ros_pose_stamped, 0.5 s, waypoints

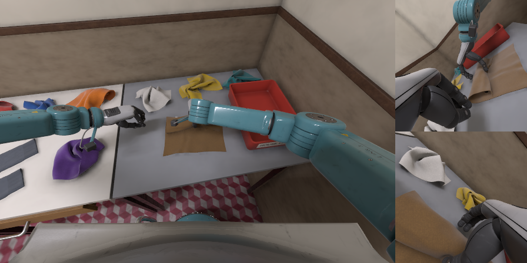R 551 15 29, 9 1 -100, 99 9 9, 62, tips 15 8 124, 21 85 125, 4 86 125. L 482 217 80, 23 -30 -93, -51 77 -38, 0, tips 13 -40 123, 22 -51 126, 4 -51 125. Base. Head 0 57. Camera 143 0 555, 54 0 -84, 0 -100 0
right_pose: {position: {x: 0.5513, y: 0.0155, z: 0.0295}, orientation: {x: 0.674, y: 0.737, z: 0.032, w: 0.032}}
right_gripper: {position: 0.0618}
right_thumb: {thumb_x: 0.0147, thumb_y: 0.0084, thumb_z: 0.1241}
right_index: {index_x: 0.0212, index_y: 0.0847, index_z: 0.1252}
right_middle: {middle_x: 0.0040, middle_y: 0.0857, middle_z: 0.1251}
left_pose: {position: {x: 0.4824, y: 0.2167, z: 0.0805}, orientation: {x: -0.287, y: 0.938, z: -0.181, w: 0.070}}
left_gripper: {position: 0.0000}
left_thumb: {thumb_x: 0.0132, thumb_y: -0.0396, thumb_z: 0.1230}
left_index: {index_x: 0.0224, index_y: -0.0510, index_z: 0.1258}
left_middle: {middle_x: 0.0039, middle_y: -0.0514, middle_z: 0.1248}
base: {forward: 0.0000, left: 0.0000, turn_left: 0.000}
head: {pan: -0.001, tilt: 1.000}

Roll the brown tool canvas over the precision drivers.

right_pose: {position: {x: 0.5344, y: 0.0117, z: 0.0616}, orientation: {x: 0.674, y: 0.737, z: 0.034, w: 0.034}}
right_gripper: {position: 0.0542}
right_thumb: {thumb_x: 0.0152, thumb_y: 0.0148, thumb_z: 0.1241}
right_index: {index_x: 0.0212, index_y: 0.0807, index_z: 0.1252}
right_middle: {middle_x: 0.0040, middle_y: 0.0836, middle_z: 0.1251}
left_pose: {position: {x: 0.4484, y: 0.1925, z: 0.0823}, orientation: {x: -0.375, y: 0.916, z: -0.135, w: 0.048}}
left_gripper: {position: 0.0181}
left_thumb: {thumb_x: 0.0145, thumb_y: -0.0301, thumb_z: 0.1239}
left_index: {index_x: 0.0223, index_y: -0.0635, index_z: 0.1261}
left_middle: {middle_x: 0.0038, middle_y: -0.0624, middle_z: 0.1252}
base: {forward: 0.0000, left: -0.0001, turn_left: 0.000}
